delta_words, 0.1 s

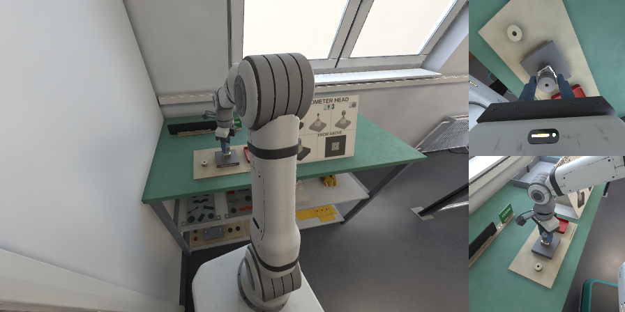R -39 466 561, 0 100 0, 28 0 96, 43. Camera 560, 0 68 73, 100 0 0

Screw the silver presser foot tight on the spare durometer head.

R up 1 open 32
